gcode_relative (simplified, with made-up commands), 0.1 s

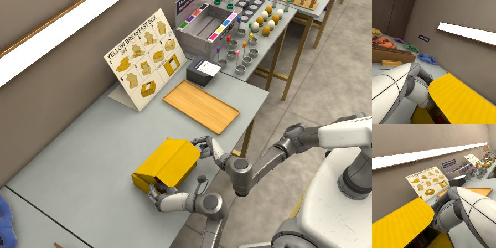R 562 -66 902, 77 41 -49, 55 -81 18, 4, tips 17 39 135, 27 63 137, 7 55 135, -11 47 60. L 560 134 899, 84 -28 -46, -37 -92 -12, 0, tips 17 -43 134, 26 -61 137, 7 -56 135, -11 -47 60. Base. Camera 130 511 1969, 38 -49 -78, -79 -62 0

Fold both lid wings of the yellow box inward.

T1 G91 G1 X0.0 Y0.0 Z0.0 A0.0 B0.0 C0.0 S5.2
T1 M100 (middle) 0.0 1.0 0.0
